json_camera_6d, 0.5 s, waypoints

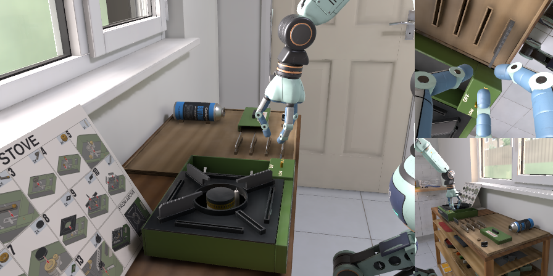R 176 -10 1016, -10 92 38, 94 21 -26, 31, tips 0 -24 146, 20 12 146, -21 12 147. Base. Camera 497, -3 -93 -37
{"arm": {"position": [0.176, -0.010, 1.016], "rotation": [0.317, -0.327, 0.891, 0.943, 0.212, -0.257], "gripper": 0.031, "thumb": [0.000, -0.024, 0.146], "index": [0.020, 0.012, 0.146], "middle": [-0.021, 0.012, 0.147]}, "base": [0.000, 0.000, 0.000]}

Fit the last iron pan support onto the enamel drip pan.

{"arm": {"position": [0.201, 0.035, 1.065], "rotation": [0.225, -0.351, 0.909, 0.968, 0.186, -0.168], "gripper": 0.032, "thumb": [0.000, -0.024, 0.146], "index": [0.020, 0.012, 0.146], "middle": [-0.021, 0.012, 0.147]}, "base": [0.000, 0.000, 0.000]}
